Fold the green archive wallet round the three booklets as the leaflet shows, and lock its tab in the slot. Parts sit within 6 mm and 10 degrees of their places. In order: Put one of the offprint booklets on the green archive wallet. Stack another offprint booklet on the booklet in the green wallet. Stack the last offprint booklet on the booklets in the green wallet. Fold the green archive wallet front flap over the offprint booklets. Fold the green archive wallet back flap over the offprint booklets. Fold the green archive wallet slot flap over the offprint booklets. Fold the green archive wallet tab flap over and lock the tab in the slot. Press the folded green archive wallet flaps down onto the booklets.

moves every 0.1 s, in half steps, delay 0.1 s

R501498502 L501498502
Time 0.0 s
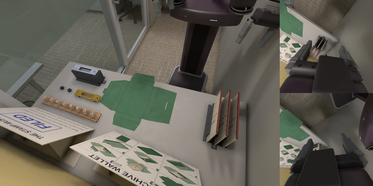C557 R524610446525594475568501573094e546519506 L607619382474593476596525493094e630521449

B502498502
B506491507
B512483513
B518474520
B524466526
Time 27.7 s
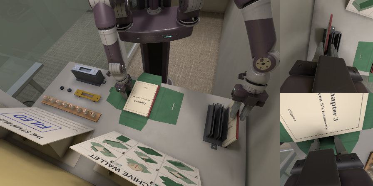C557 R464680365504600498464500407050e461557390 L582649309484590459407500536024e574558389

hold
hold
hold
hold
hold
L500498503500500500476
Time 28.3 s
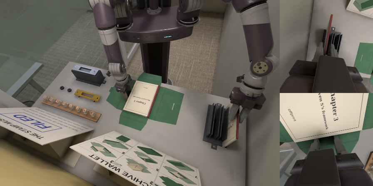C557 R464680365504600498464500407050e461557390 L581651308484590459407500536024e574560388

hold
hold
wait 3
L500480503
L500452503
L498418501
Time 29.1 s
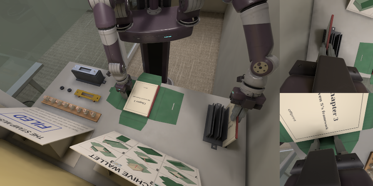C557 R464680365504600498464500407050e461557390 L581650308484590459407500536009e574560388

L497396502
L477398512501500504500
L445418527503500510500
L413454541506500518500
L392492549508500524500
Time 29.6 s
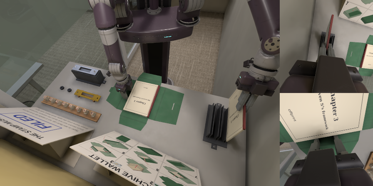C557 R464680365504600498464500407050e461557390 L577629311482590459407497535009e571547395

L381518555509500526500
L379526556509500526500
L379524559509500526500
L379524559508500527500
L379524559508502527500
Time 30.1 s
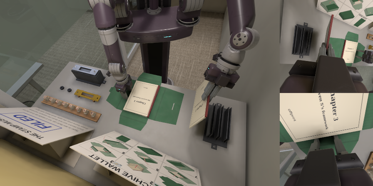C557 R464680365504600498464500407050e461557390 L548632324464587466409476533009e562542401

L381524557510502527500
L381524557510500527500
L379524556509500526500
L381522557508500527500
L381522557508500527500
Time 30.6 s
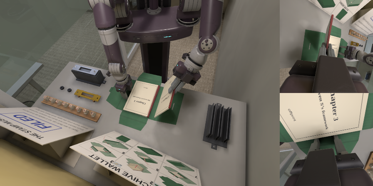C557 R464680365504600498464500407050e461557390 L517638338446579472417454530009e552544404

L387526555508500527500
L394530552509500528500e458536491
L415542544510500530500e466544475
Re499502498 L444558529510502530500e481566464
L470564517508502527500
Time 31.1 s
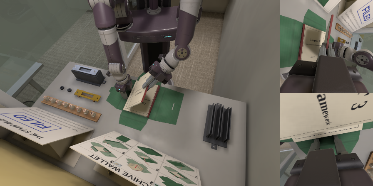C557 R463680365504600498464500407050e461558390 L489646351429567477430433525009e542552404

R501500502 L487556510505500516500
L495538506502500509500
L496522508
hold
hold
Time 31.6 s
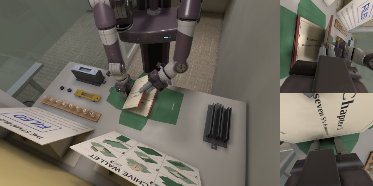C557 R463680365504600498464499407050e461557390 L485658354421558481439424523010e541564397

L498500501501498502515
hold
hold
hold
L501502502
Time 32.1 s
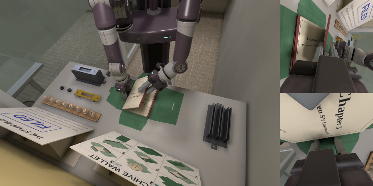C557 R463680365504600498464499407050e461557390 L485659354420557480439424522025e541565397

L515514496
L528530491
L534540489
L534540489
L533538490
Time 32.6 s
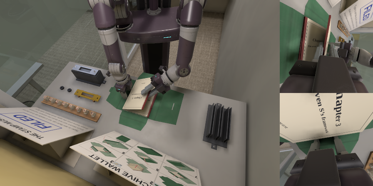C557 R463680365504600498464499407050e461557390 L489664352420557480440423522025e543569394

L531536492
L533526490
L536514488
L540496487
R498494501 L546482488
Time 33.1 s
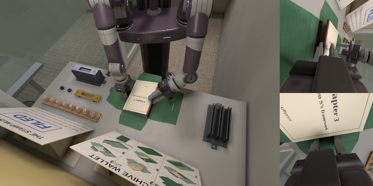C557 R463680365504600498464499407050e461557390 L498672349420557480440423522025e548577390

R491468502 L550462490
R483438498500496500500 L546452498496504495500
R480430493498482501500 L528454521481520484500
R480440483497464502500 L510468547461538472500
R485456466495454504500 L502480559448552461500
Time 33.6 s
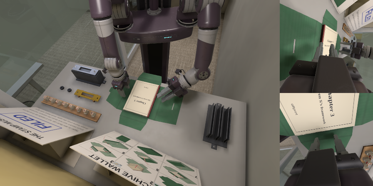C557 R461671364504600497469499405050e459550395 L509664348422559481438427529024e555569392

R488468451495450504500 L500486560443562458500
R493480445496448505500 L496492558445568457500
R497490440495448506500 L490496560449572458500
R500496440495448506500 L489500561452576459500
R500498440495448506500 L486504561454578459500
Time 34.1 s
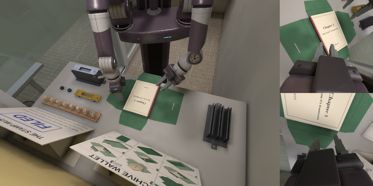C557 R458663352501600495514495401050e459549395 L509661362437576487454476585024e550557406

R500500440496448505500 L484508562458582461500
R501500439496448505500 L483508560462584463500
R501500439495448506500 L483508558466586465500e467482522
R501498439495448506500 L482510556470588467500e465484514
R500500440496448508500 L482510556474590469500
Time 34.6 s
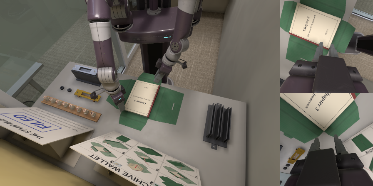C557 R458663335499600493558495418050e460556388 L505663377458590494524517596024e543552416

R500502440496448508500 L482512556478590471500
R500500440496448508500 L482510556484590472500
R501498442498450507500 L482510556488592474500
R501498444496462505500 L482510556492592476500
R501500452498476504500 L482510556496594478500
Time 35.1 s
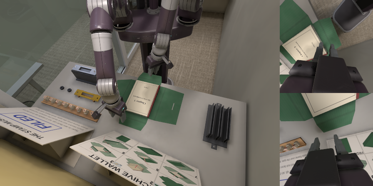C557 R457663321496599490587499450050e460565382 L501665390479598501585518550024e533549419

R503500470 L482510556502594479500
L482508556506588481500
R500498500497500500500 L481508557505562486500
L481508554504534495500
L488506537
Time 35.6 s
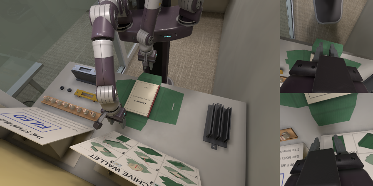C557 R457664312495599489593501464050e461571379 L496668405503600509595500468024e521550422

hold
hold
hold
L501498502500500500500
R502496503
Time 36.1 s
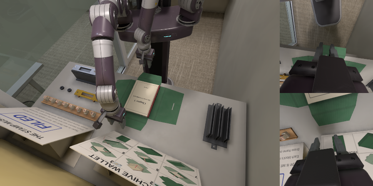C557 R457664312495599488593500464050e461571379 L495669409504599510593500463024e520551424

R502494503
R504494505
hold
hold
R505530504502500499460 L504518505496500501476
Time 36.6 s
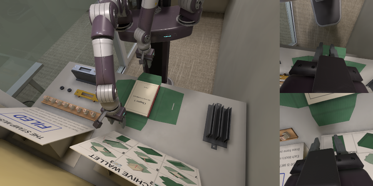C557 R457663313495599488593500464050e461570379 L495669409504599510593500463024e520551424

R509560506502500499460 L505536506492498503500
R508572504503500500471 L504546505492498503500
R504562502 L502546503
R501548502 L501540502497500502500
R500534503 L502532503
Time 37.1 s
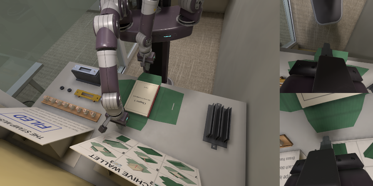C557 R459676313495599490593501464000e461580376 L495678410503600506593499463000e516556423

R501518504 L501516502
L501504502
hold
hold
hold
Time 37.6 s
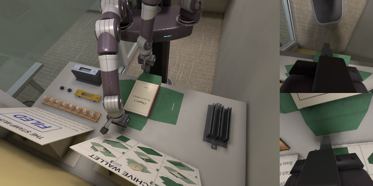C557 R458680313495599490593501464000e461583376 L495682410502600505593500463000e515560422

R503506508506500498500 L498502497
R505504514511500494500 L496504491
R509504518509500496500 L495502486
R508502521 L498500487
R507502520 L500498493
hold
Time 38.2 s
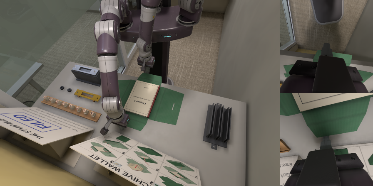C557 R459680314498600494593500464000e461584376 L494683408503600505593500463000e514561421

hold
hold
R504494515494500505500
R504486515482500509500 L492496493
R505478516474500512500
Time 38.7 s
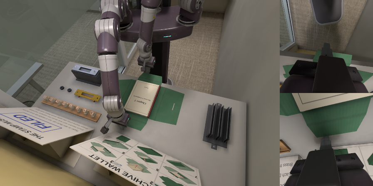C557 R459680314496599490593500464000e462581376 L495683408503600506593499463000e514561420

R504478519471500512500
R504482519477500510500
R504486505485500506500 L501498502
R496498488506500498500 L504498509
R492508476526500491500 L508500517
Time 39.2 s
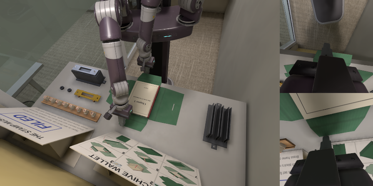C557 R460676317487594468593501464000e465570382 L494683408502600505593500463000e514561420

R496522481536500485500 L505500514
R502528496536500485500
R506518511524500489500 L499498496
R508502521512500493500 L496496488
R508486521 L496482488
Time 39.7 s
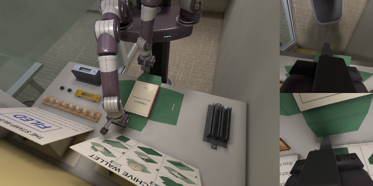C557 R459680314497600493593500464000e461584375 L495683409502600505593500463000e514561421

R508476517 L494468489
R508474521 L491462484
R508478524 L491470482
R509486526507500500500 L490480477494500502500
R510490523510500497500 L489486476488500504500
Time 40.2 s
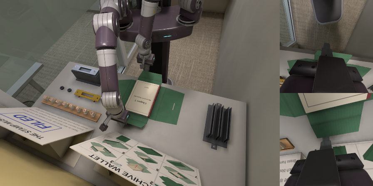C557 R460675317498600493593500464000e461577377 L494677407503600506593500464000e516556422

R508488521 L490484477483500508500
R507480522 L492478479480500507500
R509472526 L492474479486502505500
R511472532 L489474476
R514474535 L487476470498500501500
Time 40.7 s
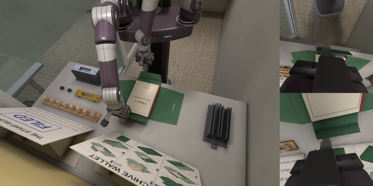C557 R462671321499600498593500464000e462571379 L492673402498600495593499463000e519553424

R514480535 L488480467
R511488524 L492488479
R504494512 L498496494
hold
hold
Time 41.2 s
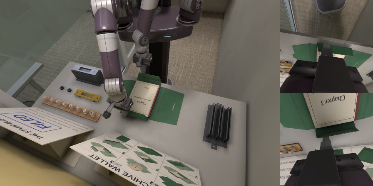C557 R465667328499600497593500464000e464564382 L489669395498600494593500463000e519552422

hold
hold
R501500502
hold
R501500502
hold
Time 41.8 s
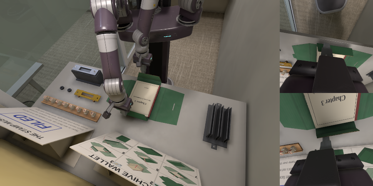C557 R464667328499600498593500464000e463564382 L489669395498600494593500463000e519552422

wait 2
R510494517500498500500
R517492532 L500498500
R516496535501498502500
R513504530
R513514530498500501500 L500500500
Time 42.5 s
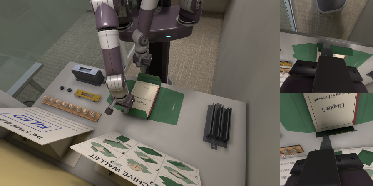C557 R467666332499600498594500465000e465561384 L489668395498600494593500463000e519552422

R513522530
R512524529 L500498500500498500500
R508520524498500501500 L500498500
R506518518
R505518514496500501500
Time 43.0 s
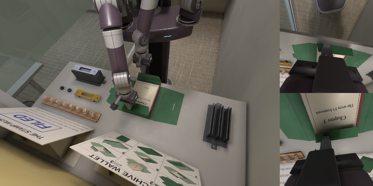C557 R470671339498600496594501465000e467560385 L489668395498600494593500464000e519552422

R504516512 L500498500
R503512510
hold
R500502503 L500500497
R499490498503500500500
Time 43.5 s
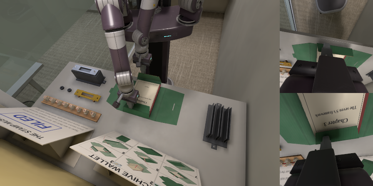C557 R471675341498600494594500465000e468561385 L489668395498600494593500464000e519552421

R498474494504500499500 L498498497
R493460480504500499500 L492492483502500499500
R486456465504500499500 L489490468506500498500
R480468447 L489494466
R476484435502500499500 L491504472
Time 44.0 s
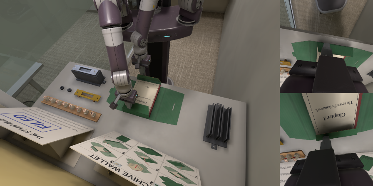C557 R469668338498600497594501465000e466559386 L487667391499600496593500464000e518553419

R476498435 L490514473502498499500
R479502443 L490522473503500498500
R488504467 L491522474506500498500
L494522482509500496500
L496520488508500497500
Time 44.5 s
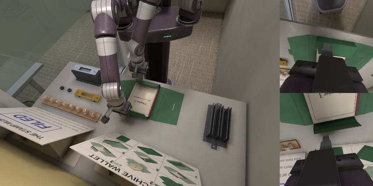C557 R463667323499600499594500465000e463568380 L484671384500600499593500464000e515558413

L498522491506500498500
L498518491
L500512493
L500508497
L501502502
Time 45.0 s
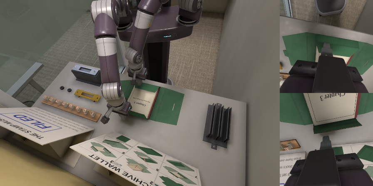C557 R463667323499600498594500465000e463568380 L483676380503600505593499464000e513564408

L504488505498500501500
L504472509494500502500
L510458523488500504500
R502496503 L514456539486500505500e528454551
L521468557491500504500e528462551
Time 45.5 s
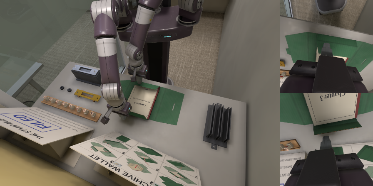C557 R463667323499600498594500465000e463568380 L484671382501600501593499464000e515559412

L525484564e521472542
L517492542e510484523
L508498517e503496508
Le498500501
hold
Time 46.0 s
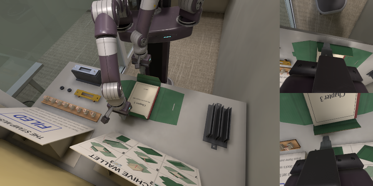C557 R463667323499600498594501465000e463569380 L488667392499600496593500464000e520553421

hold
R511498524 L500502500
R518498544 L498504494
R520496553 L495504484
R518498551 L490502473
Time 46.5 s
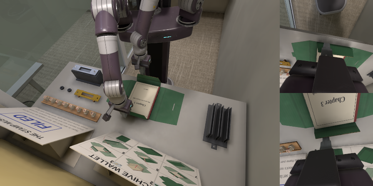C557 R464667326499600498594500465000e464566382 L488667392499600497593500464000e519553420

R515506544 L489506468
R514512535 L491512472
R511516524500500500500 L493518480500500500500
R506516515496500501500 L496518488502500499500
R503518508494500502500 L500518497503500498500
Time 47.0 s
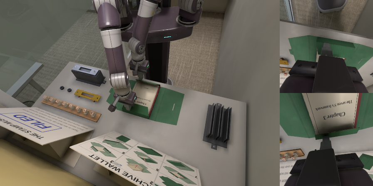C557 R469669336499600497594500465000e466561385 L485670385499600497593500464000e517557415

R500516503492500503500 L502516503504500499500
R498512497491500504500 L503512508508500497500
R496508491486500505500 L506508511512500496500
R496504488485500506500 L506506515515500494500
R496502488486500505500 L508506517518500494500
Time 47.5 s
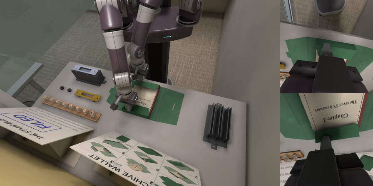C557 R468673336496599490594500465000e467561386 L485674385502600503593499464000e515561412

R496504488 L508504521515500496500
R496504488 L510506523510500497500
L508506517508500497500
R499498498 L506504511
R500484500503498500500 L503490508500500500500
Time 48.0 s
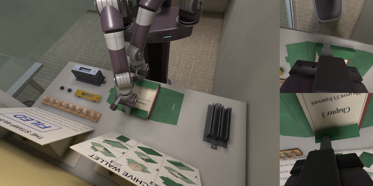C557 R467674333494598484594500465000e467562385 L486674388505599514593500464000e514562411

R500464497506500498500 L503470508496500501500
R496444488512500496500 L505448514490500503500
R494438482515500494500 L507438520486500505500
R498456487 L506456515490500503500
R501482494
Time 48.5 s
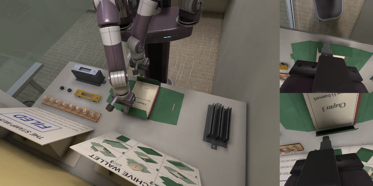C557 R466666331496599490594501465000e465559386 L487667390504599509593500464000e518554416

R502498499502500499500 L501498502500500500500
R500500500
L501498502
hold
hold
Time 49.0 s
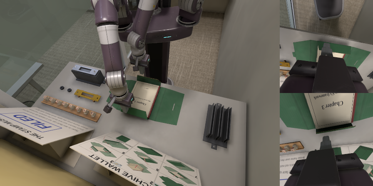C557 R466662330498600493594500465000e465559386 L487663391503600506593500464000e519552418

L502498503
hold
hold
R505510506503500500500 L505510496494500502500
R508520514507500500500 L506522491488500504500
R509522518509500498500 L502526483486500505500
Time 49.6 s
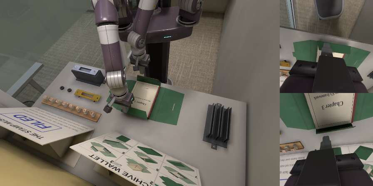C557 R466663330498600494594500465000e465559386 L488664391502600505593500464000e519552418

R510518520 L495520476486500505500
R509516526502500499500 L491518474
R512516529 L489516476
R508516524 L493518480500500500500
R505516514496500501500 L496518488502500499500
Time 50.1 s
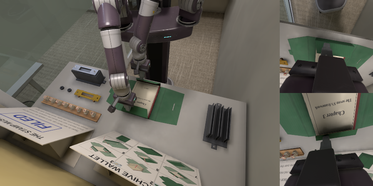C557 R469669336499600498594500465000e466561385 L486670385499600497593500464000e517556416

R503516508494500502500 L499518496504500499500
R502514503492500503500 L501516502504500499500
R500510497491500504500 L503512508508500497500
R497506492490500503500 L506506511512500496500
R496502488490500503500 L506506515515500494500
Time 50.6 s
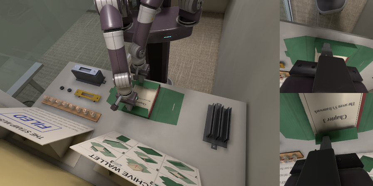C557 R469673337497600493594501465000e467562385 L486674384501600501593499464000e515561412

R495502486491500504500 L508506517515500494500
R495502486 L507506520514500495500
R496502488 L508506521510500497500
L506504515506500498500
R500496500 L504498509
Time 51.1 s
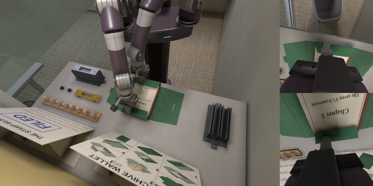C557 R468674333494599487594501465000e467563385 L487675387505599513593500464000e514563410

R500484500502500499500 L502480503
R499468498503500498500 L504460505497500502500
R497448490508500497500 L506444511491500504500
R496440481510500497500 L507440520486500505500
R496456485508500497500 L505458516490500503500
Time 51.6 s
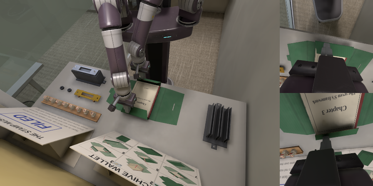C557 R467668332496599490594500465000e466560386 L488668389504599511593500464000e517557413

R499482496 L503482508
hold
hold
hold
hold
